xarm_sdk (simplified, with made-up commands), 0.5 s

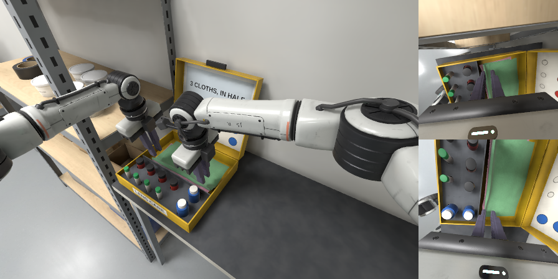R 535 41 72, 15 -9 -99, 84 -51 17, 15. L 639 213 71, 15 -9 -99, 84 -51 17, 15. Base. Head 3 41. Camera 154 4 552, 75 4 -66, 5 -100 0
right.set_servo_cartesian([535.3, 41.3, 71.7, 170.2, -0.1, 58.6])
right.set_gripper_position(98)
left.set_servo_cartesian([638.9, 212.5, 71.3, 170.1, 0.1, 58.7])
left.set_gripper_position(99)
base.move(0.0, 0.0, 0.0)
head.move(2.9, 41.3)

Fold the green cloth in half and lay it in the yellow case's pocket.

right.set_servo_cartesian([541.2, 38.2, 120.2, 169.9, 0.2, 58.6])
right.set_gripper_position(240)
left.set_servo_cartesian([645.0, 208.1, 119.4, 170.0, 0.1, 58.7])
left.set_gripper_position(236)
